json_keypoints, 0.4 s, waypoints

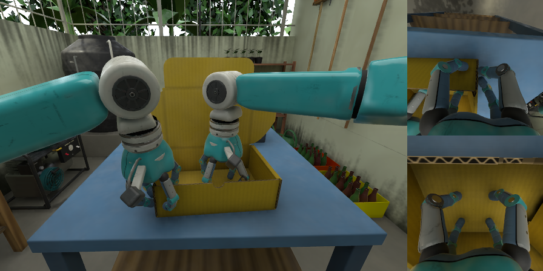R 521 -41 15, 0 0 -100, 64 77 1, 65, tips 0 -39 123, 40 0 123, 0 39 123, -39 0 123. L 444 88 38, 17 -4 -99, -75 65 -15, 31, tips 0 14 119, 25 0 121, 0 -30 121, -15 0 119. Base. Head 0 22. Camera 168 0 277, 93 0 -38, 0 -100 0
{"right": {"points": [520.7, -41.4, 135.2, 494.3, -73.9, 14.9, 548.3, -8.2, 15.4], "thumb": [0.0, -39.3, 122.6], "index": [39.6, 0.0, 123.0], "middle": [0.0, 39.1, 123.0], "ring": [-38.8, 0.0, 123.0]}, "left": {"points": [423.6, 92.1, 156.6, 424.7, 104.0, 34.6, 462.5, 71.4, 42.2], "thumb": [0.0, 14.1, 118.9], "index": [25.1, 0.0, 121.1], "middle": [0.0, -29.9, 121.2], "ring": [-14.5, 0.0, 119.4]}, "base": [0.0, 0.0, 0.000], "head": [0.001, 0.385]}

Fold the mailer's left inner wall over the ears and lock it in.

{"right": {"points": [517.6, -41.6, 121.3, 492.8, -74.5, 1.5, 544.4, -11.8, 1.1], "thumb": [0.0, -36.8, 122.5], "index": [37.1, 0.0, 122.9], "middle": [0.0, 34.2, 122.3], "ring": [-34.7, 0.0, 122.4]}, "left": {"points": [423.5, 89.8, 156.8, 420.0, 107.6, 34.2, 467.2, 67.8, 42.9], "thumb": [0.0, 21.4, 121.6], "index": [28.3, 0.0, 122.0], "middle": [0.0, -35.5, 122.5], "ring": [-19.1, 0.0, 121.2]}, "head": [-0.002, 0.386]}
